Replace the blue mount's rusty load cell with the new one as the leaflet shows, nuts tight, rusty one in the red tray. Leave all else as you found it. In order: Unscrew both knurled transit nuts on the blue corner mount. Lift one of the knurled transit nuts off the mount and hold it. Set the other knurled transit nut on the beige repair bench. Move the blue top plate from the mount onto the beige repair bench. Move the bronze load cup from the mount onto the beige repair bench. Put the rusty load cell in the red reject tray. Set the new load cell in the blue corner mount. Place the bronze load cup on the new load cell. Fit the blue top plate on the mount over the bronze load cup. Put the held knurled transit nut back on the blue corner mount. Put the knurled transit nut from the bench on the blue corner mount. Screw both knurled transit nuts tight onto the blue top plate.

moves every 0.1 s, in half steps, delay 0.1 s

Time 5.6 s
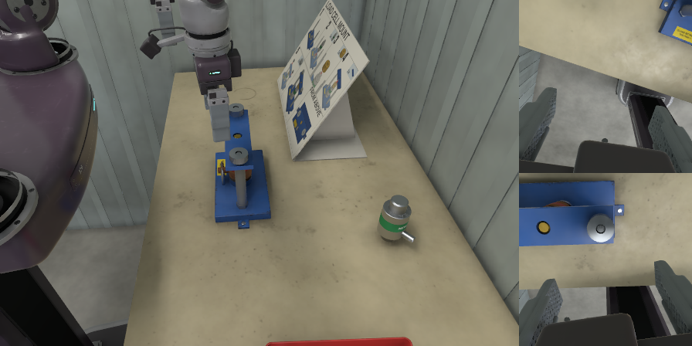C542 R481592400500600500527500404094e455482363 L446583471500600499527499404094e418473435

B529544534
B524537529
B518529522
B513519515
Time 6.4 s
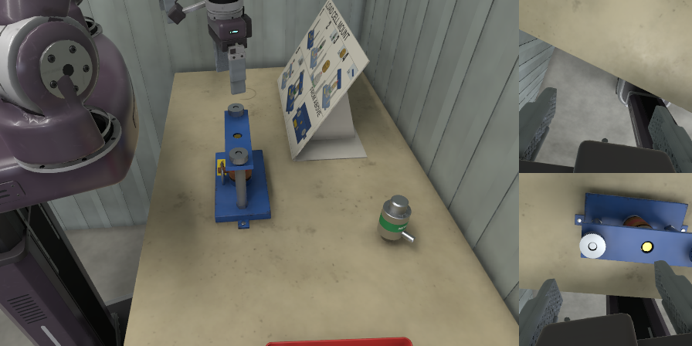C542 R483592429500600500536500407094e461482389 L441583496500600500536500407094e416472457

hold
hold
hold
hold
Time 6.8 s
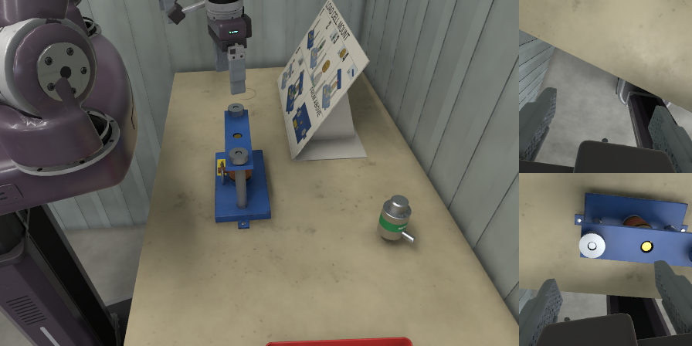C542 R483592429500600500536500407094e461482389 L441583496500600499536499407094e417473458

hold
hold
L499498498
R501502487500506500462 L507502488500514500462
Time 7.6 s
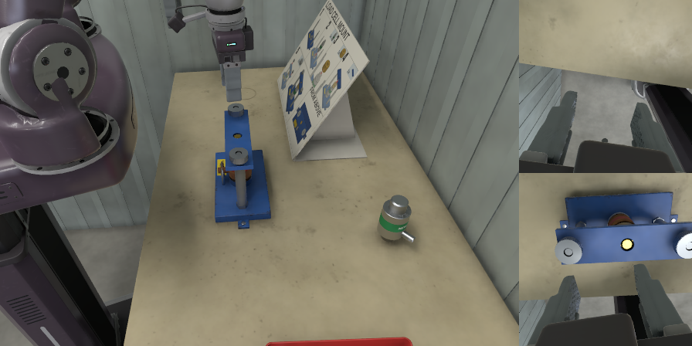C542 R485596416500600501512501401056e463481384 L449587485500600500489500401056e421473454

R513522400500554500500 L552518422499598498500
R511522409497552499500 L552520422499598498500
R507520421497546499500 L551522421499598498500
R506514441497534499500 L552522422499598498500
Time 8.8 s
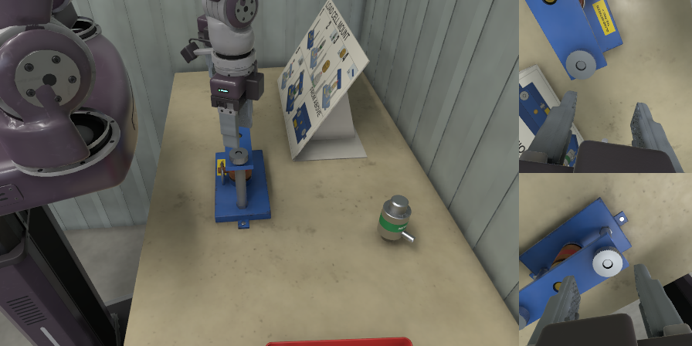C542 R488602393500600500468500405056e469480375 L482600438499600501422499562056e446483436

L520506468497540499500
hold
hold
hold
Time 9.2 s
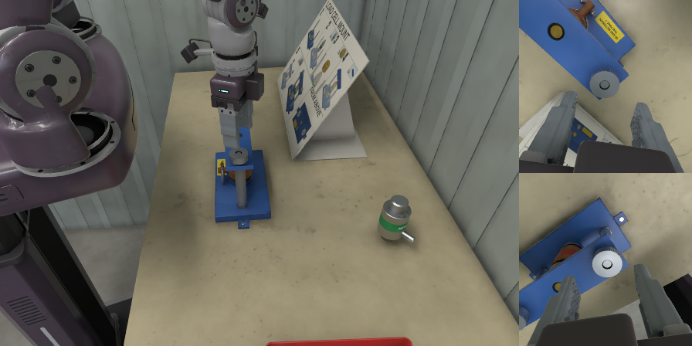C542 R488601393500600500468500405056e469480375 L485601434499600500434499575056e448485435

hold
L499500498
L499498498
hold
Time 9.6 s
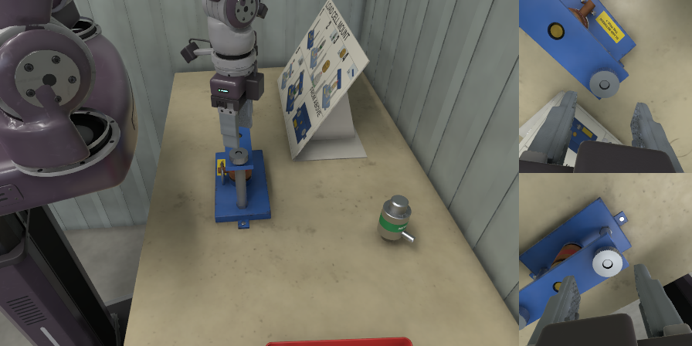C542 R488602393500600500468500405056e469480375 L485601434499600500434500575056e448485435

hold
hold
R496526498499514498496 L494530494499514498496
R495554496499528498500 L491560489500528500500
R496562498500536500500 L493568493500536500500
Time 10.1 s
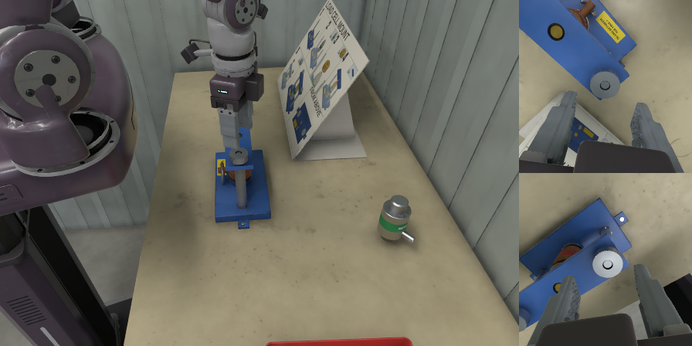C542 R488605393500600500462500408052e472484379 L484606433500600500439500579052e452488434

R497552499502536499500 L498556497500536500500
R497530499502524499500 L499532498501524497500
hold
hold
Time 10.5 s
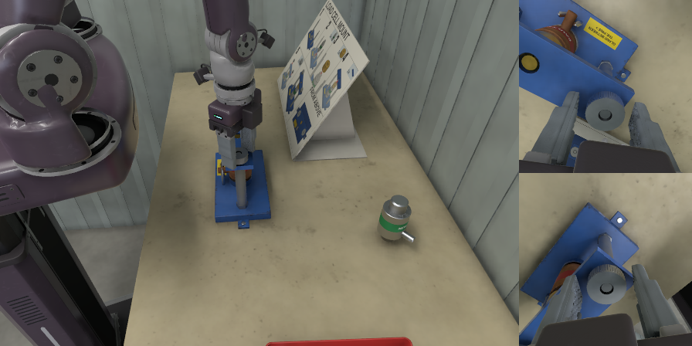C542 R488615393500600500444500417052e476490382 L484615433499600500456500590052e456494434

hold
R499498498500498500460 L497498499500498500460
R499498498500488500460 L498498501500488500460
R499498498500450500460 L498498501500450500460
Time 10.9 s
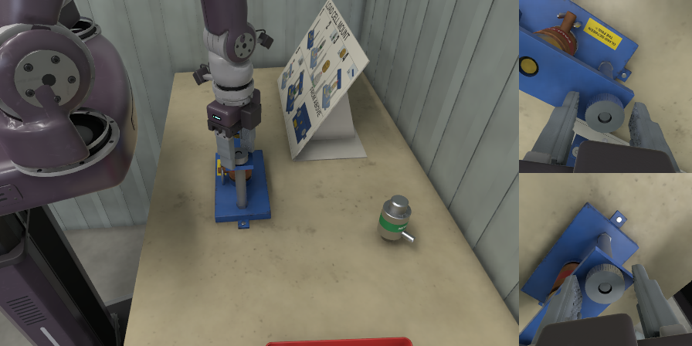C542 R488614393500600500445500417035e476490382 L484615433500600500455500590035e456493433

R499498498500410500500 L498498501500410500490
R499498498500388500500 L498498501500388500490
R499498498500382500500 L498498501500382500490
R499498498500382500500 L498498501500382500500
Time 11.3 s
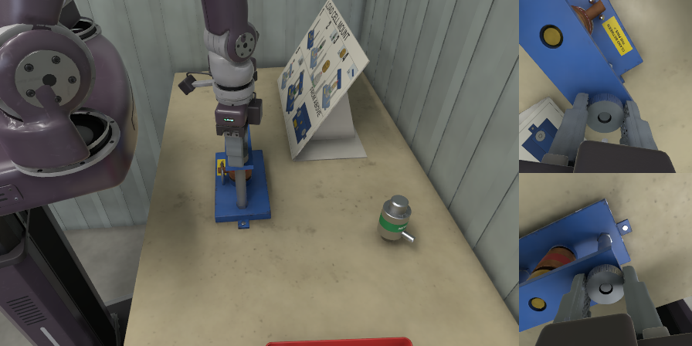C542 R488614393500600500496500400035e476490382 L484615432500600500416500554035e456494433

R497498499500382500500 L497498502500382500500
R497498499501382502500 L497498502500380500500
R497498499501382502500 L497498502500380500500
R497498499500382500500 L496498501500380500500
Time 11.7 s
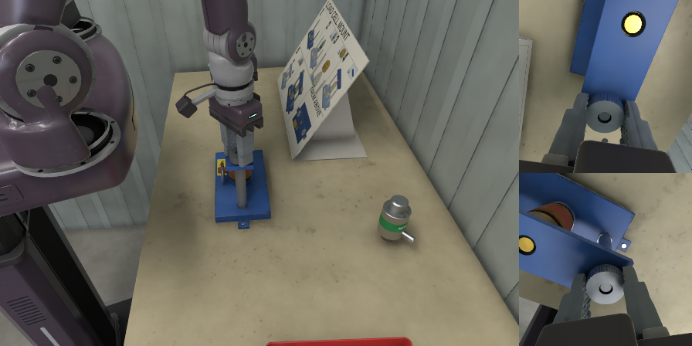C542 R488614393500600500580500441035e476489382 L484615432500600500408500460035e456494434

R497498499500382500500 L494498502500382500500
R497498499500382500500 L494498502500382500500
R497498499500382500500e501500502 L494498502500382500500
R497498499501382502500 L493498500500380500500
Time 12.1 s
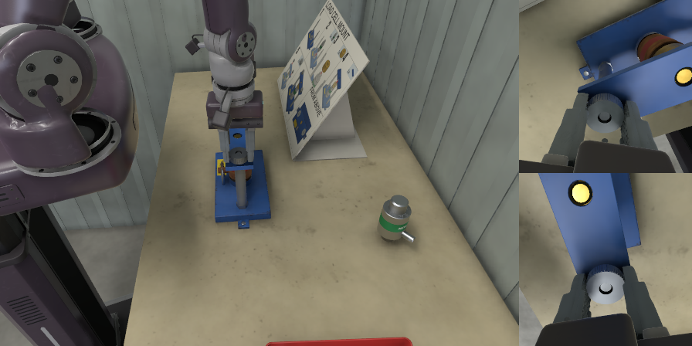C542 R488614393500600500597500524035e476489383 L484615433500600500471500404035e456494434

R496498501501382502500 L493498500500380500500
R496498501500382500500 L493498500500382500500
R496498501500390500500 L494498499500390500500
R496498501500430500500 L493498497500428500500
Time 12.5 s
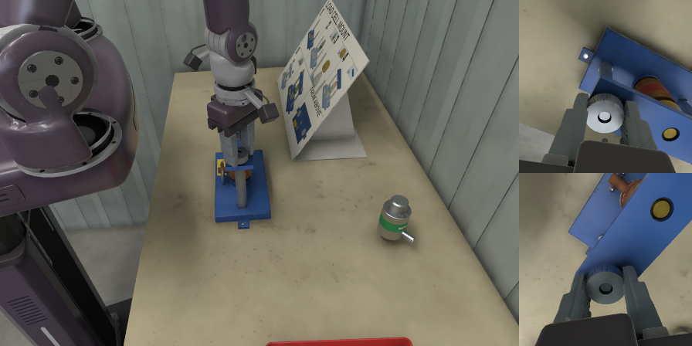C542 R488614393500600500554500584035e477489383 L484615433500600500545500411035e456493434

R496498501500482500510 L493498497500480500510
R496498501500544500509 L493498497498542501500
R496498501500592500500e495502496 L496498498498592501500e504500502
R496498501500614500500 L498500501500614500500
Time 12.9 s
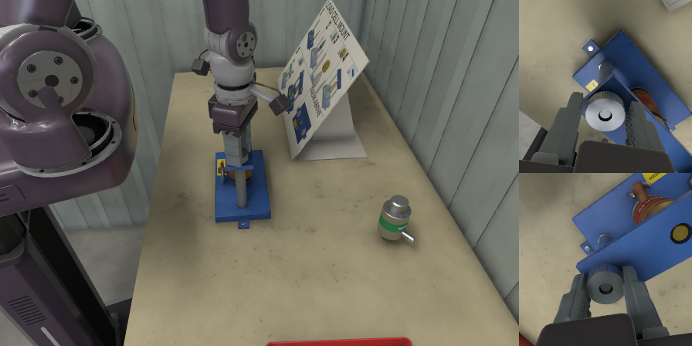C542 R488614393500600500539500592035e477489383 L484615433500600500560500420045e456493434

R496498501500620500500 L498500501500618500500
R498498501500620500500 L498498501500618500500
R499500498498618501500 L499498498500618500500
R499500498498616501500 L499498498502618499500
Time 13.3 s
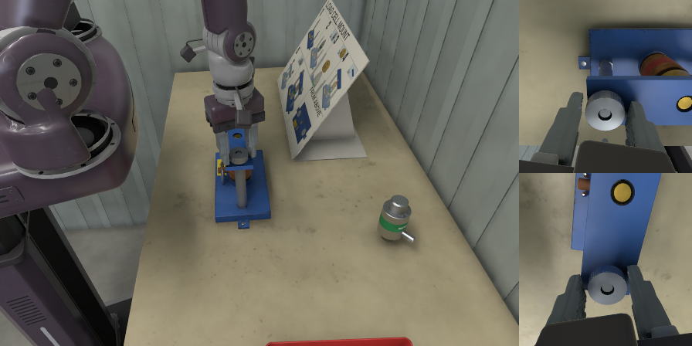C542 R488614393500600500598500520044e477489383 L483615433500600500469500405045e456493434

R499498498499616498500 L499498498502616499500
R497498499499618498500 L497498499500616500500
R498498501499618498500 L497498499500618500500
R498500501500618500500 L498498501500618500500
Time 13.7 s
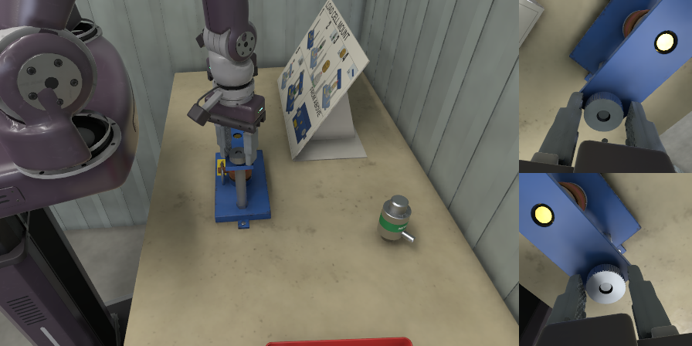C542 R488614393500600500585500447044e477489383 L484615433500600500412500452045e456493434

R497498499500618500500 L498498501500618500500
R499498498500618500500 L499500498500618500500
R499498498499616498500 L499500498502616499500
R497500499499616498500 L497498499502616499500
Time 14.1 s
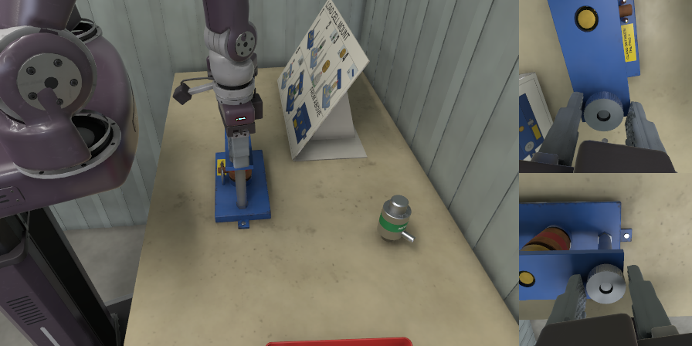C542 R488614393500600500503500400044e477489383 L484615433500600500412500547045e456493434

R497500499499610498500 L497498499500610500500
R497498499500570500500 L497498499500570500500
R497498499502518499460 L498498501500518500460
R497498499502456499460 L500498500500456500460
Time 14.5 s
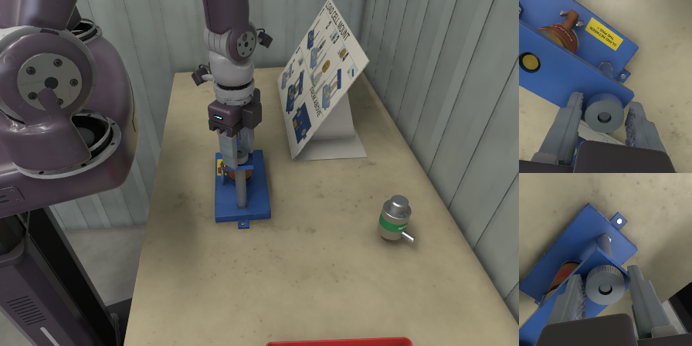C542 R488614393500600500444500417043e477489383 L484615433500600500456500590045e456493434

R497498499500406500465 L499498498500408500464
R497498499500384500500 L497498499500384500500
R497498499500382500500 L497498499500380500500
R497498499500382500500 L497498499500382500500
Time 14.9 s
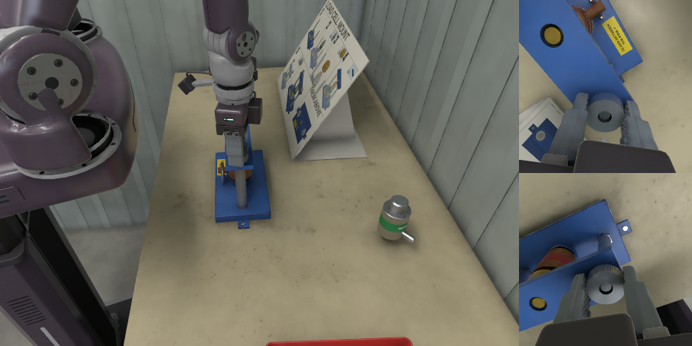C542 R488614393501600500507500400035e478489384 L484615433500600500410500544035e456493434

R497498499501382502500 L497498499502382499500
R497498499499382503500 L496498501502382499500
R497498499501382502500 L496498501500382500500
R497498499501384502500 L496498501499382498500
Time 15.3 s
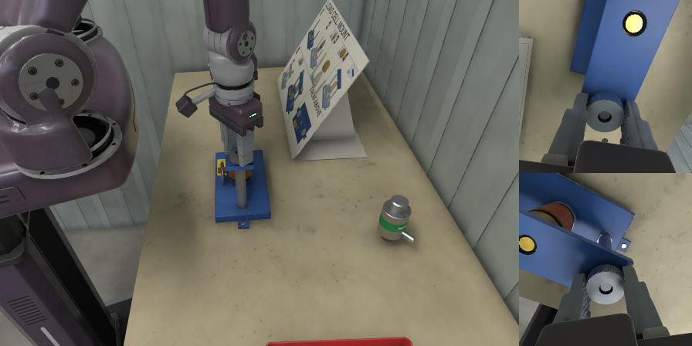C542 R488614393500600500581500441035e479488385 L484615433500600500409500459035e456493433

R497498499501384502500 L496498501499384498500
R497498499501382502500 L496498501500384500500
R497498499501382502500 L496498501500382500500
R497498499501384502500 L494498499500382500500
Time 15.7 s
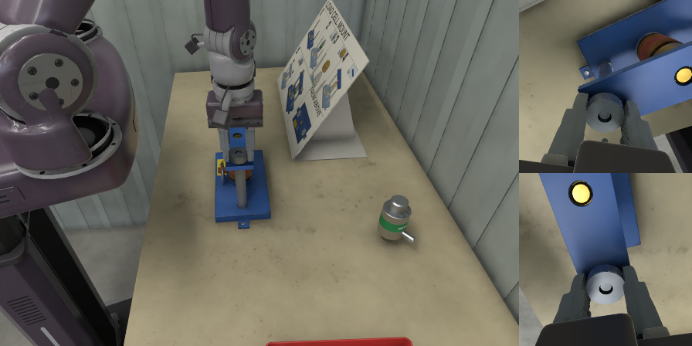C542 R488614393501600500599500513035e479488385 L484615433500600500461500408035e456493434

R497498499501384502500 L494498499500382500500
R497498499501382502500 L494498499500382500500
R497498499501390502500e503500501 L494498499500390500500
R497498499501432502500 L494498499500430500500
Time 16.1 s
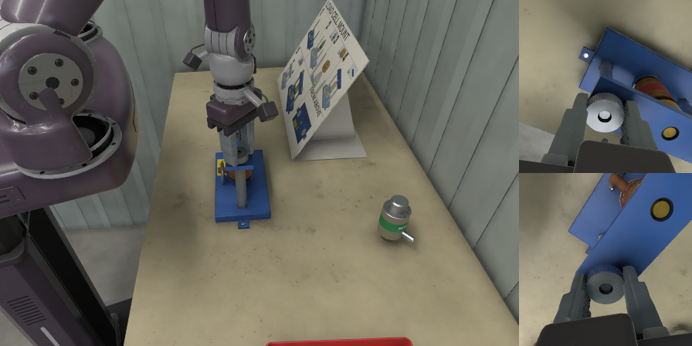C542 R488614393501600500545500589035e480488386 L484615433500600500555500416035e456493434

R497500499501480502510 L494498499500482500510
R497500499500542500509 L494498499500544500509
R496498498500592500500 L499498498500592500500
R497498499500614500500 L499500498500614500500
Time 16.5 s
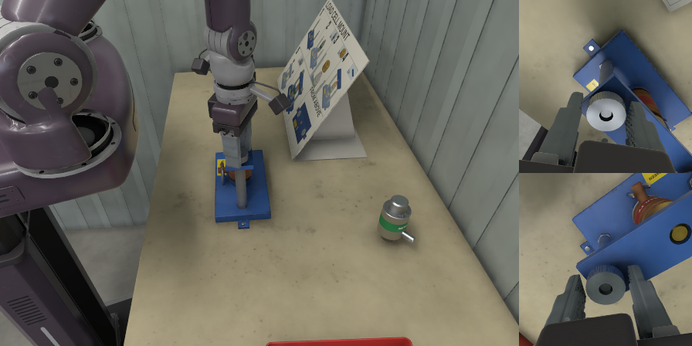C542 R488614393500600500548500588044e480488386 L483615433500600500552500415044e456493434

R497500499500618500500 L499500498500618500500
R497500499497618499500 L497498499501618502500
R499498498497616499500 L497498499501618502500
R499498498497616499500 L497498499500618500500
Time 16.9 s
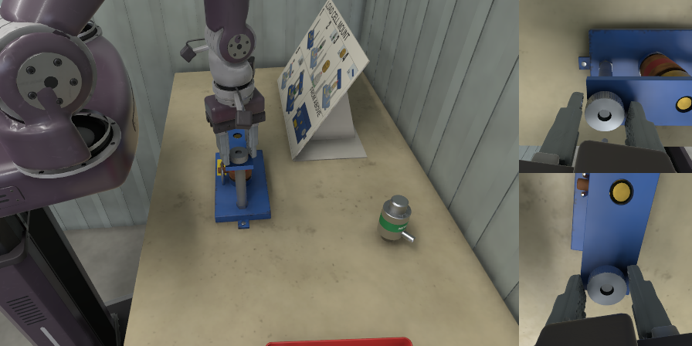C542 R488614393500600501595500530044e480488386 L484615433500600500479500402044e456493434

R497498499497616499500e500500500 L500498500500618500500
R498498501497616499500 L500498500500616500500
R500498500497618499500 L497500499500618500500
R500498500498618501500e499500496 L497500499500618500500
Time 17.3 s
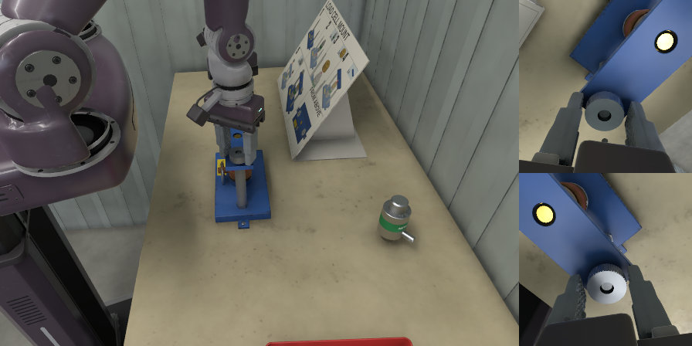C542 R488614393500600501579500438044e481488386 L484615433500600500407500462044e457493434

R497496499498616501500 L497498499500618500500
R499496498499622498500 L497498499500616500500
R499498498499622498500 L497498499500616500500
R498498501497618499500 L499498498500618500500
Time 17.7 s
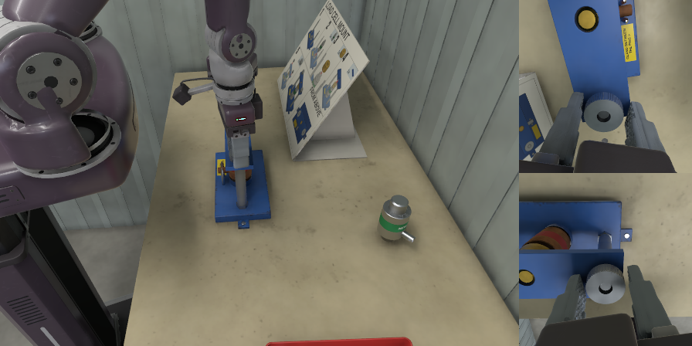C542 R488614393500600501504501400044e480488386 L484615433500600500411500546044e456493434

R498498501497608499500e500500500 L500498500500610500500
R500496500497568499500e501500502 L498498501500570500500e496502501
R501496502499526498500
Re463510469
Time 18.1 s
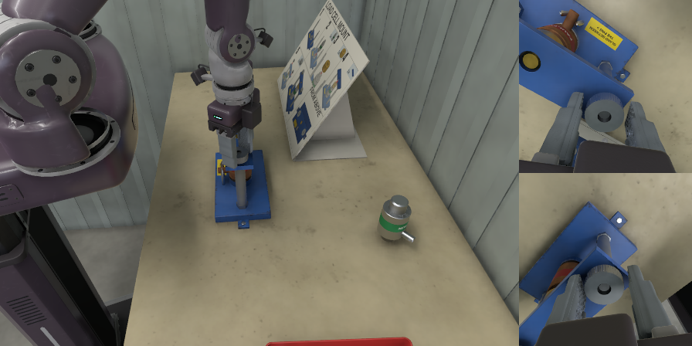C542 R488614393500600500444500417044e480488386 L484615433499600500456499590044e456493434

Re463510469 L499498498
hold
R499498498500500500500
R500498500500492500460 L499498498499492498460
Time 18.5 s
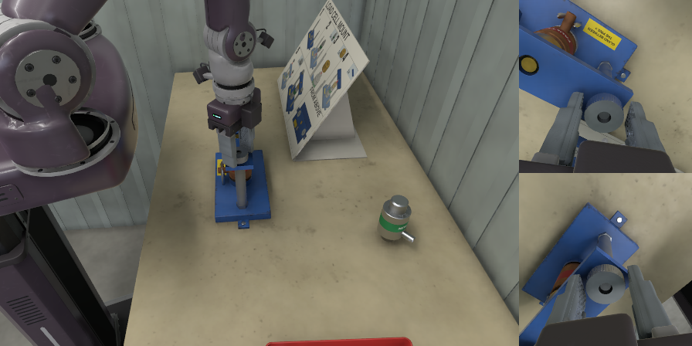C542 R488614393500600500444500417044e480488386 L484615433499600500456500590044e456493434

R498498501502452499460 L497498499499452498460
R497498499502408499460 L497498499500408500461
R497498499502386499490 L497498499500386500500
R497498499500382500490 L497498499500384500500
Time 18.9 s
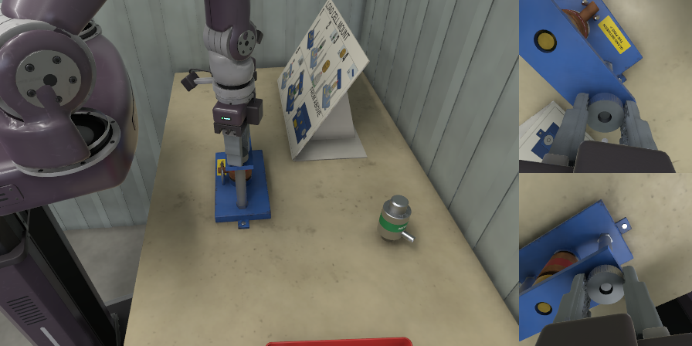C542 R488614393501600501496501400035e480488386 L484615433500600500415500553034e456493434

R497498499500384500490 L497498499500384500500
R497498499500384500500e496500498 L497498499500382500500
R497498499500384500500 L496498501500382500500
R497498499500384500500e499500498 L496498501500382500500
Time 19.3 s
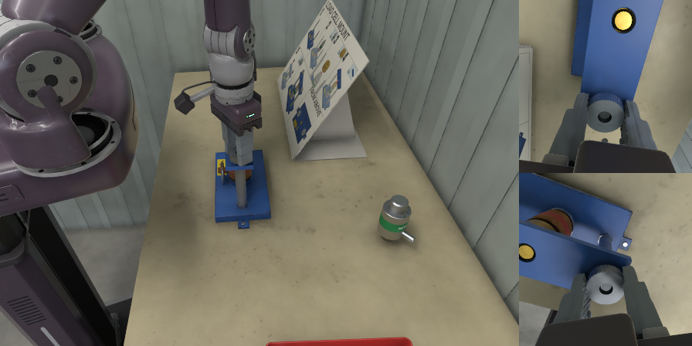C542 R488614393501600501566500425035e480488386 L484615433500600500402500480034e456493434

R497498499500384500500e500500500 L496498501500382500500
R497498499498382501500e498502501 L496498501500382500500
R497498499498382501500 L496498501500382500500
R497498499500384500500e496502498 L496498501500384500500
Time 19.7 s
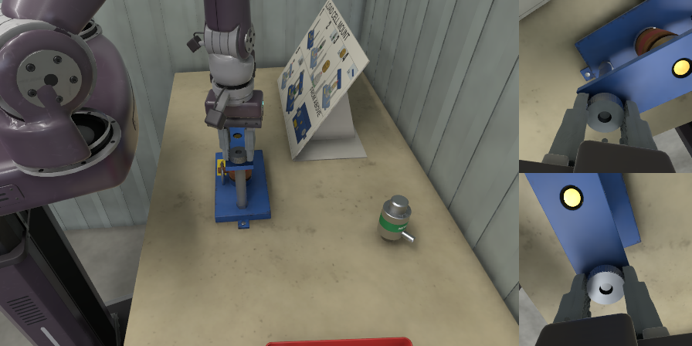C542 R488614393501600501599499513035e480488386 L484615433500600500462500408034e456493434

R497498499500384500500e496502498 L494498499500384500500
R497498499500384500500e497502499 L494498499500382500500
R497498499500384500500e500502500 L494498499500382500500
R497498499500392500500e497504499 L494498499500390500500
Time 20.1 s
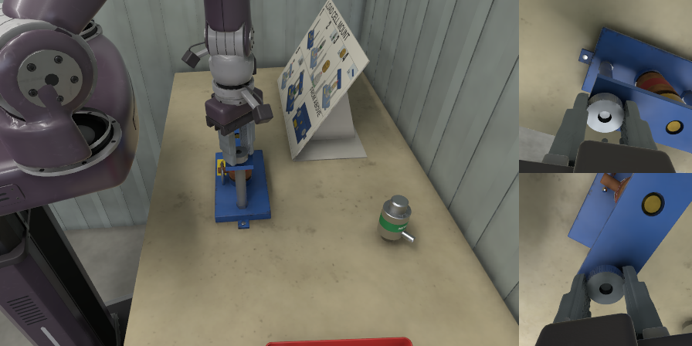C542 R488614393501600501554499584035e480487386 L484615433500600500546500411034e456493434

R497498499500432500500e497502499 L494498499500430500500
R497498499500482500510e472508476 L494498499500482500510
R497500499500544500509 L494498499500544500500
R497498499498592501500 L496498498500592500500
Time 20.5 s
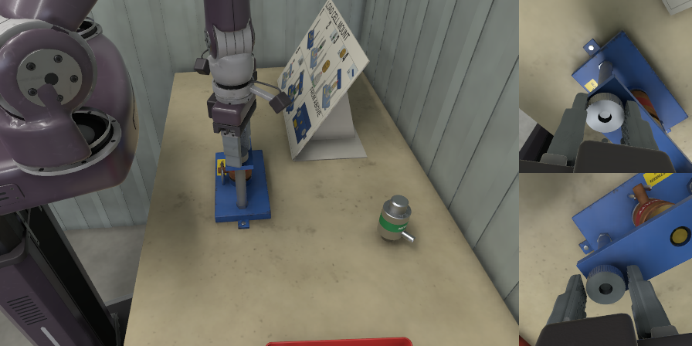C542 R488614393501600501539498592044e480488385 L483614433500600500560500420044e456493434

R499500498499614503500e498502501 L499498498500614500500
R500500500501618502500e499502498 L500500500500618500500
R500500500501618502500e496502498 L500500500500618500500
R497498499498618501500e494502499 L497498499500618500500
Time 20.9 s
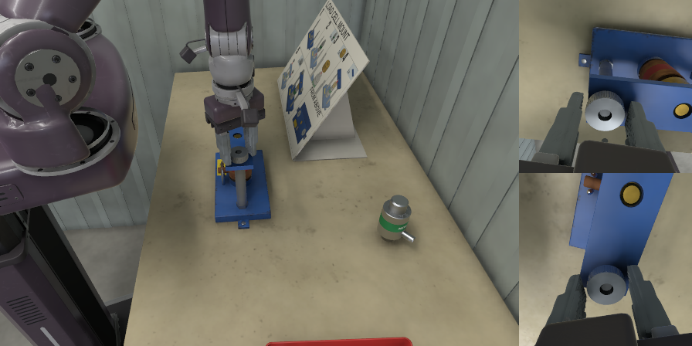C542 R488614393501600501595499531044e480488386 L484615433500600500480500402044e456493434

R496498498498618501500 L497498499500618500500
R497498499501620502500 L497498499502618499500
R497500499501618502500 L499498498502618499500
R499502498501616502500 L499498498500616500500
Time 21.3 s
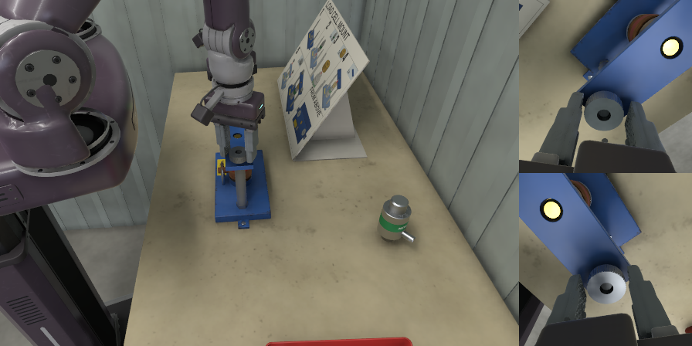C542 R488613393501600501590499456044e480487386 L484614433500600500418500443044e456493434

R498500497501616502500 L498500501501618502500
R497498499500616500500 L498500501500618500500
R498498501500616500500 L499498498500618500500
R498498501500616500500 L497498499500616500500
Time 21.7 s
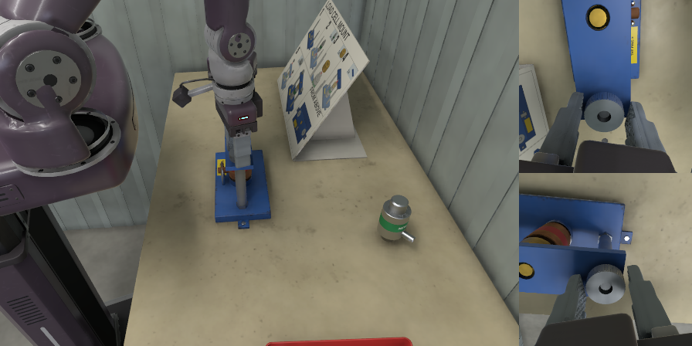C542 R488614393500600501525501403044e480488386 L484615433500600500404500526044e456493434

R500498500500616500500e498500494 L497498499500616500500
R500498500500608500500 L499498498500610500500
R499498498500568500500 L499498498500570500500
R497496499500518500460 L500498500499518498460
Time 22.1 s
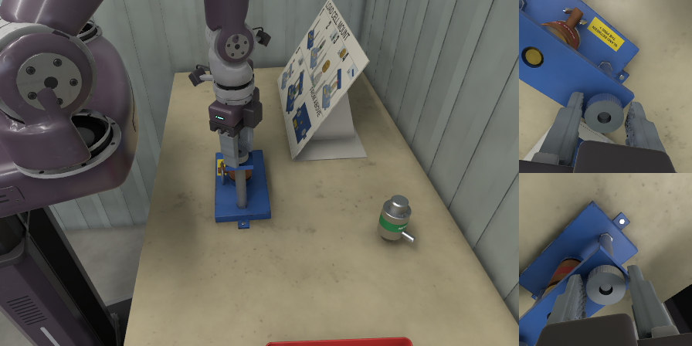C542 R488614393500600501447501415044e480488385 L484614433499600500452500588044e456493434

R498498501500456500460 L498498501499456498460
R497498499500406500465 L497498499500408500460
R497498499499384498500 L497498499500384500490
R497498499500382500500 L497498499500382500490
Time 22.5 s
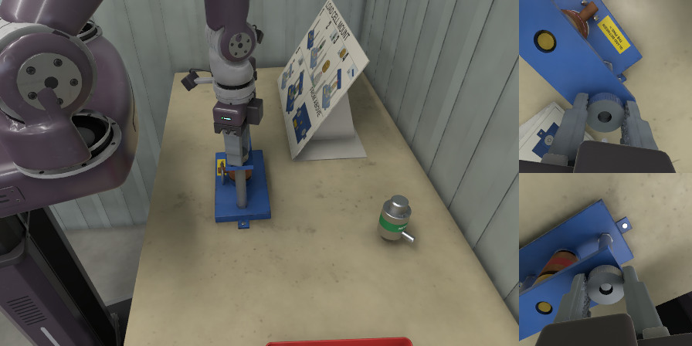C542 R488614393501600501496501400035e480488385 L484614433500600500415500553035e456493434

R497498499500384500500 L497498499500382500490
R497498499500384500500 L497498499500382500500
R497498499500382500500 L496498501500382500500
R497498499500382500500 L496498501500382500500
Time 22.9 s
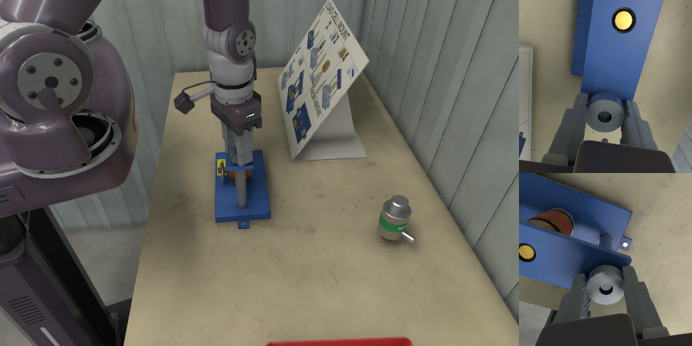C542 R488614393501600501574500433035e479488385 L484614433500600500405500470035e456493434

R497498499498382501500 L496498501500382500500
R497498499498384501500e500500500 L496498501500382500500
R497498499498384501500 L496498501500382500500
R497498499498384501500 L496498501500384500500
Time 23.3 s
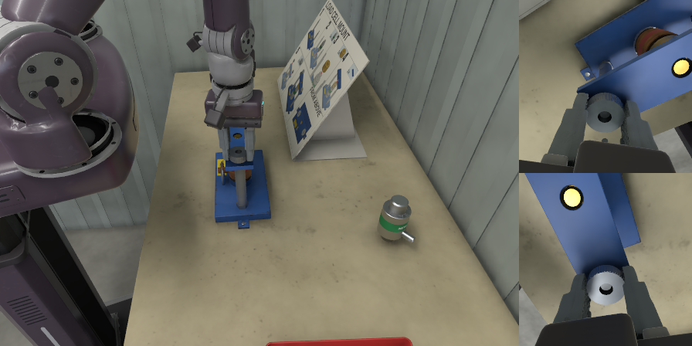C542 R488614393501600501600499502035e480487385 L484614433500600500452500412035e456493434

R497498499498382501500e497500499 L496498501500384500500
R497498499498382501500 L494498499500382500500
R497498499500376500500 L494498499500382500500
R497498499500388500500 L494498499500390500500
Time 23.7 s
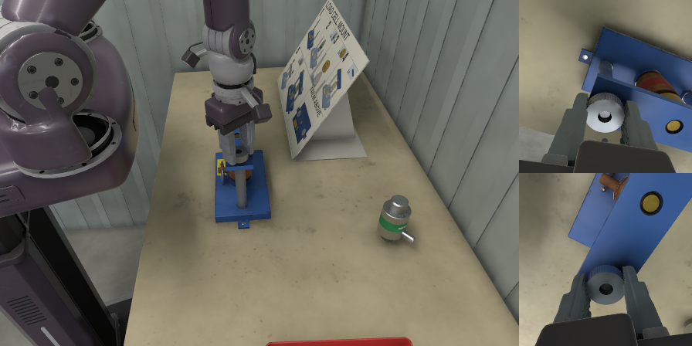C542 R488613393501600501554499584035e479487385 L484614433500600500546500411035e456493434

R497498499500432500500 L494498499500430500500
R497498499501482502510e499500498 L494498499500482500510
R497498499501544502500 L494498499500544500509
R498498501501592502500 L496498498500594500500
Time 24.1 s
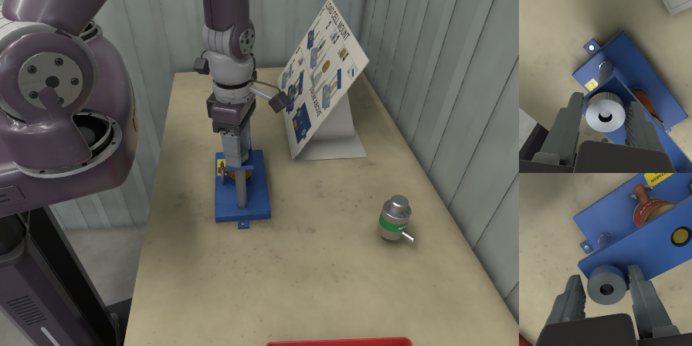C542 R488613393501600501540499592045e479487385 L484614433500600500560500420044e456493434

R500498500500614500500 L499498498500616500500
R499500498500618500500 L500500500500618500500
R499500498500616500500 L500500500500616500500
R499498498498616501500 L497498499500618500500
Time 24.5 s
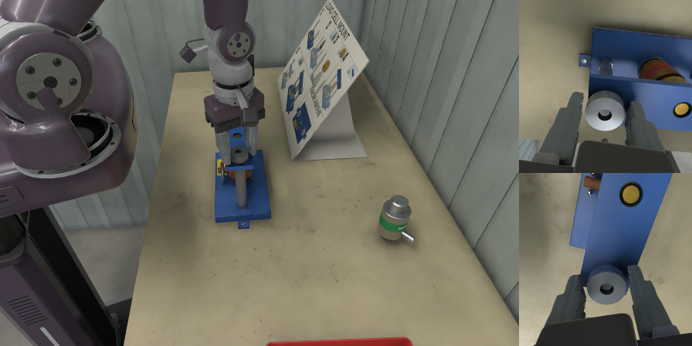C542 R488613393501600501592499540045e480487385 L484614433500600500490500401044e456493434

R497498499498616501500 L497498499500618500500
R497498499498616501500e502500499 L497498499502618499500
R498498501498616501500 L499498498502618499500
R500498500500622500500 L499498498500616500500
